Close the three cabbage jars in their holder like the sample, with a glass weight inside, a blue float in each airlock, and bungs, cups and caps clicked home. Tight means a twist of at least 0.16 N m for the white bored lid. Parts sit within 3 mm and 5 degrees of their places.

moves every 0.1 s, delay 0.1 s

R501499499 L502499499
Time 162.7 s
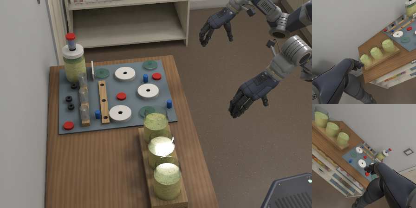C543 R565761627500600500403500474096t515488623i521606624m504606625r487607622l472604602e638764660 L577744511500600500597500526096t515512623i521394624m504394625r487393622l472396602e642743558

R502501499 L502502499
R502507499e500508500 L501508499e500508500
R501515499e499516500 L501516499e499516500
R501522499e500522499 L501522499e500522500
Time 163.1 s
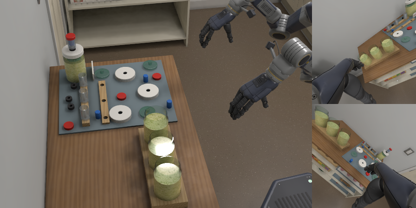C543 R565763627500600500403500474096t515488623i521606624m504606625r487607622l472604602e638765660 L577747511500600500597500526096t515512623i521394624m504394625r487393622l472396602e642744558

R501525500e502524498 L501524499e501524499
R502523500e502523499 L502523500e501523500
R502520499e500521500 L502521500e500521500
R501519499e499520500 L502520499e500520500
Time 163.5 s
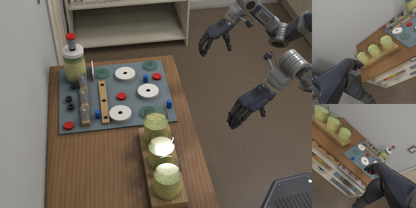C543 R565774627500600500403500474096t515488623i521606624m504606625r487607622l472604602e639776659 L577757511500600500597500526096t515512623i521394624m504394625r487393622l472396602e643754558

R501519499e499520500 L501520499e500520499
R501519499e499520500 L501519499e499520499
R501517499e498518501 L501516499e498518500
R501510499e496514503 L502511499e497513500
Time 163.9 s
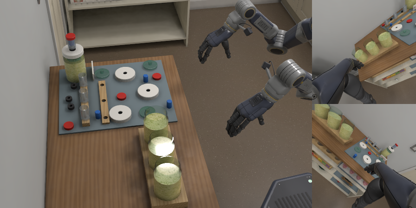C543 R565783627500600500403500474096t515488623i521606624m504606625r487607622l472604602e639785659 L577766511500600500597500526096t515512623i521394624m504394625r487393622l472396602e643763558

R502503500
hold
hold
hold
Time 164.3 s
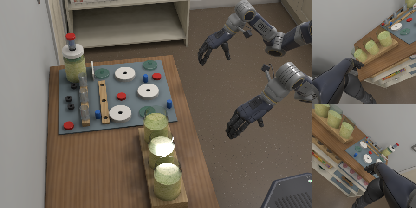C543 R565785627500600500403500474096t515488623i521606624m504606625r487607622l472604602e638788660 L577768511500600500597500526096t515512623i521394624m504394625r487393622l472396602e642767558

R501500499
B501500501
B507497504
B516493510
B526489517
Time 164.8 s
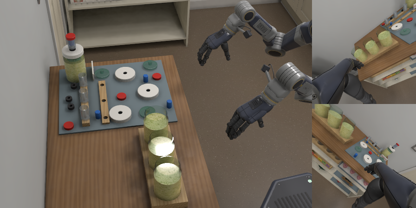C543 R564784626500600500404500474096t515488623i521606624m504606625r487607622l472604602e637788660 L577768511500600500596500526096t515512623i521394624m504394625r487393622l472396602e641767557

B534486522
B542483527
B549481531
B553479534
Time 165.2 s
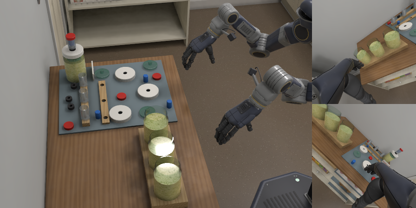C543 R545785620500600500405500467096t515488623i521606624m504606625r487607622l472604602e615788657 L565768505500600500595500533096t515512623i521394624m504394625r487393622l472396602e626767555

B555478535
B556478536
L502499500 B555479535
B551480533
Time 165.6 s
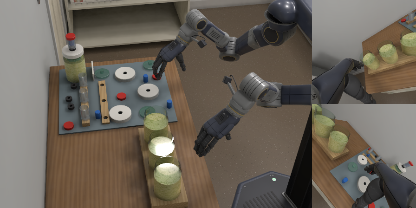C543 R514785605500600500410500457096t515488623i521606624m504606625r487607622l472604602e580788650 L546768493500600500590500543096t515512623i521394624m504394625r487393622l472396602e602767550

B547482530
B541484527
B532487521
B523490515
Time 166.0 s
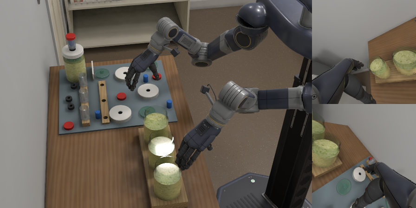C543 R489785589501600500414500449096t515488623i521606624m504606625r487607622l472604602e551788641 L531768481500600500586500551096t515512623i521394624m504394625r487393622l472396602e582767543

B514494509
hold
hold
B500500500
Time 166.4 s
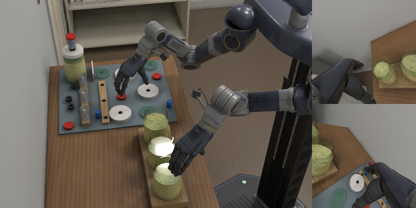C543 R481785584501600500416500446096t515488623i521606624m504606625r487607622l472604602e541788637 L527768477500600500584500554096t515512623i521394624m504394625r487393622l472396602e576767541

Rm500497500
Ri498500500m500480498r500487501l500497502
Ri496500500m501453483r500460494l502476507
Ri495500500m502445459r502440468l506444494
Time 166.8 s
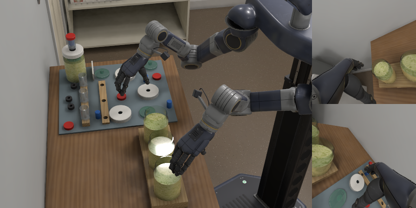C543 R482785584500600500416500446096t515488623i521606624m504599625r487603622l472604603e541788637 L527768477500600500584500554096t515512623i521394624m504394625r487393622l472396602e576767541

Rm502462455r503451451l507440465
Ri498500500m501486469r503477455l504464454
Rl501492468
Rm500500496l500501486
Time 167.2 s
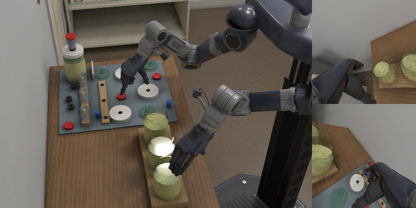C543 R482785584500600500416500446071t515488623i516604624m506544578r490540575l479538574e541788637 L527768477500600500584500554096t515512623i521394624m504394625r487393622l472396602e576767541

Rt500501500i500498500r500500497
R505500494t500510501i500490501 L507499498500499500500
R510501487500499500500t500514501i500487501 L514499495500498500500
R516508482500497500500t500515501i500485501 L521500492500497500500
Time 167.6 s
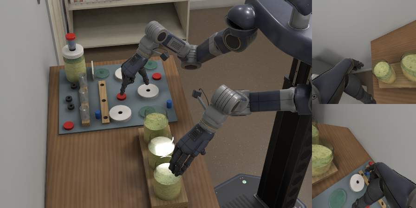C543 R482785583500600500416500447066t515491624i515601625m506544575r490540567l478539560e541788637 L528768477500600500584500554096t515512623i521394624m504394625r487393622l472396602e576767540

R520517482500496500500t500513500i500486500 L525500491500496500500
R521526493500497501500t500513500i500487500 L530499490500495500500
R519531508500497501500t500513500i500488500 L534499490500494500500
R515531517500497500500t500512500i500488500 L537500491500494500500e500496504
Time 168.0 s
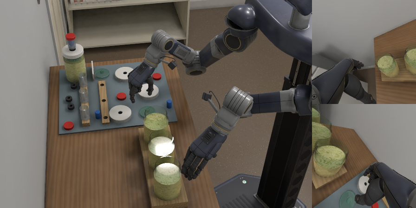C543 R489792577500600500418500443039t515509624i515582625m506544575r490540566l479539560e548795633 L538768473500600500581500559096t515512623i521394624m504394625r487393622l472396602e576769539

R511528520500497500500t500510500i500495500 L537500493500494500500e499486512
R507522516t500507500i500495500 L536499494500494500500e498483514
R504515508t500502500 L536500495500494500500e499485510
R502508503i500499500 L535500496500494499500e499484510
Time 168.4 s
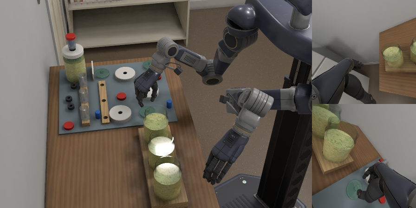C543 R494805585500600499420499440021t515522624i516572625m506544574r490540566l479539560e565804630 L554768470499600500575501566096t515512623i521394624m504394625r487393622l472396602e576765543

R501503501t501512497i501488497m500500498r500501498l500501498 L535500497500494499500e499484509
R501501501t500502500i500498500m500499500r500501500l500500499 L536500499500494500500e499483509
Rt501510498i501490498m500500498r500500498l501500498 L535500501500494500500e499487506
Rt500495501i499505501m500500501r500500501l501500501 L532500502500494499500e499494501
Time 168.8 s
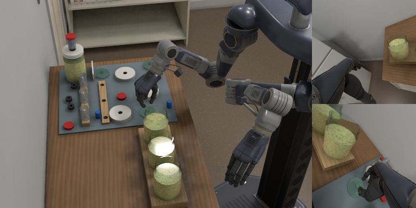C543 R494807586500600500420500439010t516529623i516564624m506544573r490540565l478539559e567805628 L569768468499600500568501573096t515512623i521394624m504394625r487393622l472396602e576758548

L528499502500495499500e498493501
Rt499494501l500500501 L523500502500496500500e500485506
L518500502500497500500e500488506
L512500502e500494502
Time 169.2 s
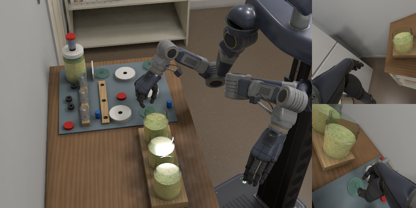C543 R494807586500600500420500440016t515525624i516568625m506544574r490540566l479539560e567805628 L581768470499600500563501578096t515512623i521394624m504394625r487393622l472396602e575753549

L506500500500499499500
hold
hold
hold
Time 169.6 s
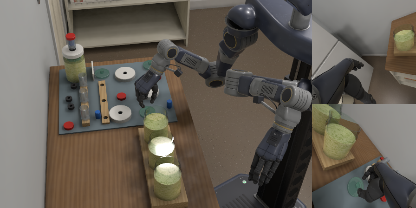C543 R494807586500600500420500440017t515525624i515569625m506544574r490540566l479539560e567805628 L584769470500600500561500579096t515512623i521394624m504394625r487393622l472396602e575752550

hold
R502499499 L502499500
R503498499
L502499499
hold
L502500500
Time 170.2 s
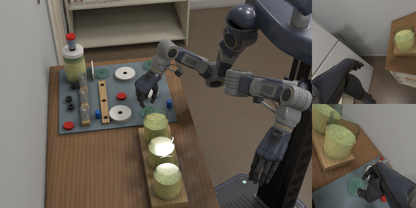C543 R495807585500600500420500440017t515525624i515569625m506544574r490540566l479539560e567805628 L584768470501600500561500579096t515512623i521394624m504394625r487393622l472396602e575752550

L502500500
R501501500
R500505500500499501500
R500510500
R500513500e509502496
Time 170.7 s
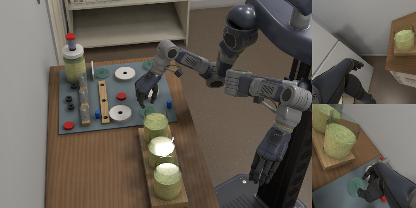C543 R494808585499600500421499439017t515525624i515569625m506544574r490540566l479539560e568805627 L584768470501600500561500579096t515512623i521394624m504394625r487393622l472396602e575752550

R500512501
R501510500
R502506499
R502503500
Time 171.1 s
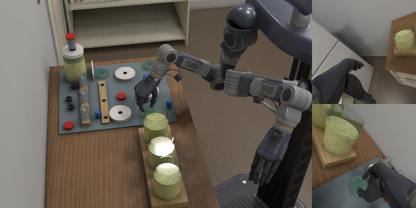C543 R494814586499600500421499439017t515525624i515569625m506544574r490540566l479539560e572807625 L584768470501600500561500579096t515512623i521394624m504394625r487393622l472396602e575751550

hold
hold
R501500500t500502500
R502501500t500505500i500497500
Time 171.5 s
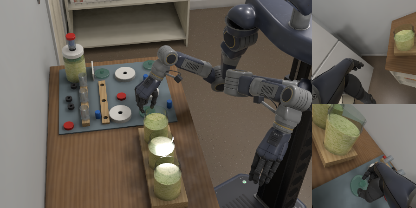C543 R494815586499600500421499439017t515525624i515569625m506544574r490540566l479539560e573807624 L584768470501600500561500579096t515512623i521394624m504394625r487393622l472396602e575752550

R502501500
Rt500504500i500497500
Rt500504500i500496500
hold
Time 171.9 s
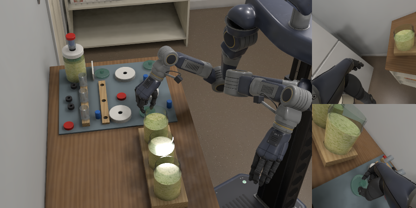C543 R494815586499600500421499439010t515530624i516566625m506544574r490540566l479539560e574807624 L584768470501600500561500579096t515512623i521394624m504394625r487393622l472396602e575752550

Rt500503500i500496500
R501498499t500499500i500496500
R499494497t500502499i500498499
R497488494t500507498i500495498m500500498r500500498l500500499
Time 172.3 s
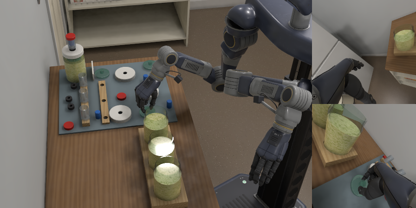C543 R494815585499600500421499439008t515530625i516563626m506544574r490540566l479539560e573807624 L584768470501600500561500579096t515512623i521394624m504394625r487393622l472396602e575752550

R492483488t501512496i501492497m500500497r500500497l500500497
R486479480500499500500t501512497i501491498m500500497l501500497
R481477471t501510497m500500497r500500497
R478476464500499500500m500500497r500500497l501501497
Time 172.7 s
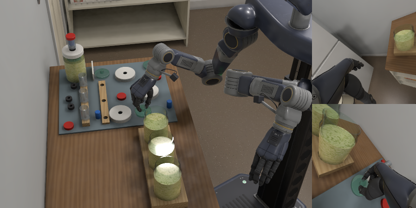C543 R489807579500600500421500438005t515533624i515562625m506544571r490540563l479539557e563803629 L584768470500600500561500579096t515512623i521394624m504394625r487393622l472396602e575752550

R478475460i502490497m500500497
R479475458500499501500m500500497r500500497l500500498
R482477457m500500497l500500498e456473485
R485477456499499501500i501491497m500500497r499500497l500500498
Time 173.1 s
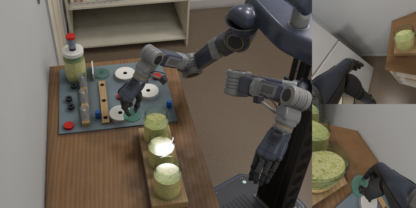C543 R479797561500600501422501437005t515533624i516562625m506544568r491540560l479540554e540792628 L584768470501600500561500579096t515512623i521394624m504394625r487393622l472396602e575751550

R488477455499498501500
R492478453m500500497r500501498l500501499
R497478452500499501500
R502478452500498501500
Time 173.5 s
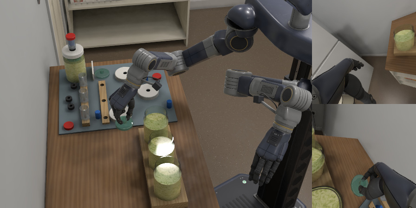C543 R473788541500600500424500435005t515533624i516562625m506544564r490541557l479540552e524781617 L584768470501600500561500579096t515512623i521394624m504394625r487393622l472396602e575751550

R508479453m500501499r499501499l500501499e482477468
R513480454499499500500e485478468
R519481455499498500500
R523483456r500502499
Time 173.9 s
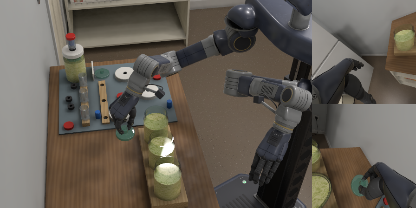C543 R477779520500600500425500434005t515533624i516562625m506545563r490542556l478541551e516771603 L584768470500600500561500579096t515512623i521394624m504394625r487393622l472396602e575752550

R528484458500499501500
R532485460500499501500
R536487463500498501500e501486469
R538490465500498500500e503487470
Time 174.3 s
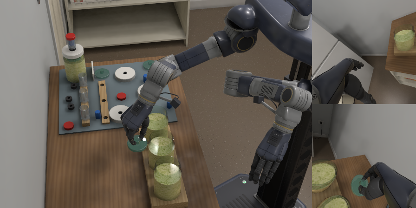C543 R489773501499600500427500432005t515533624i516562625m506545563r490543556l478542551e514764587 L584768470501600500561500579096t515512623i521394624m504394625r487393622l472396602e575752550

R539493468e506491470
R540495471500499500500e508493471
R535499476e508496477
R529503482499499500500
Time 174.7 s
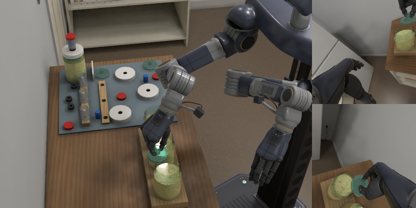C543 R506770488499600500428500430005t515533624i516562625m506545563r490543556l478542551e516760574 L584768470501600500561500579096t515512623i521394624m504394625r487393622l472396602e575752550

R518506490
R509506496
R504504499
hold
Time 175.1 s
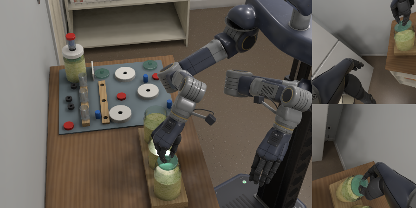C543 R512773483499600500428499430005t515533624i516562625m506545563r490543556l478542551e519761569 L584768470500600500561500579096t515512623i521394624m504394625r487393622l472396602e575751550

hold
hold
R502503501
R502507501501500500500
R501511501
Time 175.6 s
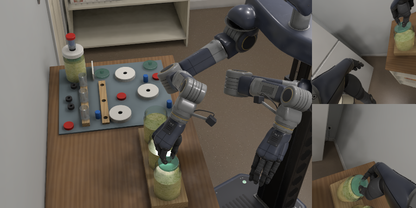C543 R513775483500600500429500430005t515533624i516562625m506545563r490543556l478542551e519762570 L584768470500600500561500579096t515512623i521394624m504394625r487393622l472396602e575751550

R501514500
R501516500
R501516501
R501515501
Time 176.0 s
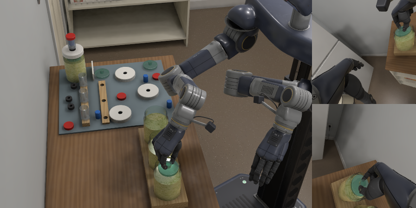C543 R513781483500600501429500430005t515533624i516562625m506545563r490543556l478542551e520765571 L584768470500600500561500579096t515512623i521394624m504394625r487393622l472396602e575751550

R500512501
R501508501
R501504500
hold
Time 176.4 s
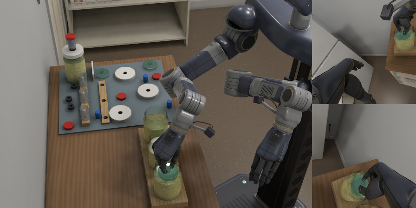C543 R513786484500600500429500430005t515533624i516562625m506545563r490543556l478542551e521769572 L584768470500600500561500579096t515512623i521394624m504394625r487393622l472396602e575751550

R501500501
hold
hold
hold
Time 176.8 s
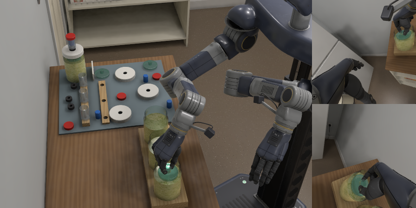C543 R513787484500600500429500430005t515533624i516562625m506545563r490543556l478542551e521769572 L584768470500600500561500579096t515512623i521394624m504394625r487393622l472396602e575751550

hold
R501499500t500504499i500495499
R500499500t499500500i500499500
Rt500499500i500502500
R500497500t500498500i500503500
R500492500t500498500i500503500
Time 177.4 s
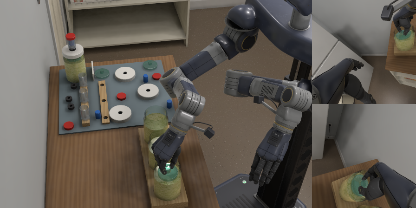C543 R512787483500600500429500430009t515531624i516564625m506545563r490543556l478542551e521769572 L584768470500600500561500579096t515512623i521394624m504394625r487393622l472396602e575751550

R501487501e496490498
R501481501
R500476502t500498500i500501500m500499505r500499502l501498502
R499478507t501497500m500498507r500498506l501498505
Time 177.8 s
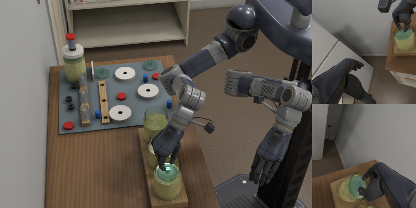C543 R512780484500600500428500430011t515529624i515566625m506545563r490543556l478541551e520765571 L584768470500600500561500579096t515512623i521394624m504394625r487393622l472396602e575751550

R496484514t500497500m500498508r500498504l500499504
R490488526i499501500m500500504r500497504l500499503
R485491537m500501504r500498504l500500502
R482494545m500500502e491508536
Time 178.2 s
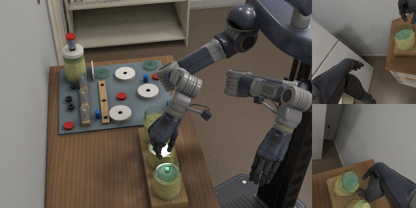C543 R509774492499600500429500430014t515526624i515568625m507543571r490540562l478539556e517763575 L584768470500600500561500579096t515512623i521394624m504394625r487393622l472396602e575751550

R481497549m500500502l500500502e493509540
R480499549m500500502r500501502e497511541
R480500549l500500502e500512540
R480501549l501500502e503512540
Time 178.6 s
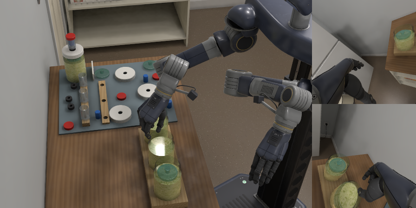C543 R500773513499600500429499430014t515526624i515568625m507543574r490540565l478539558e515768592 L584768470500600500561500579096t515512623i521394624m504394625r487393622l472396602e575751550

R480502549e506512539
R480502549e509512537
R480503550e511512536
R481504549e513511534
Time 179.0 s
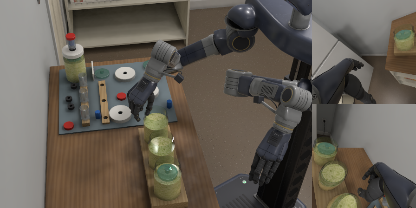C543 R490774535499600500429500430014t515526624i515568625m507543574r490540566l479539560e517773609 L584768470500600500561500579096t515512623i521394624m504394625r487393622l472396602e575751550

R481504549e514510531
R480505549e515509529
R480506549e515507527
R481506548500499500500
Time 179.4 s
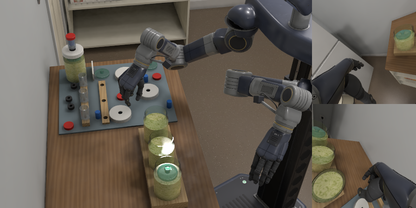C543 R481776557500600500429500430014t515526624i515568625m507543574r490540566l479539560e524778624 L584768470500600500561500579096t515512623i521394624m504394625r487393622l472396602e575751550

R481506548
R480507548
R480507549
R481507549
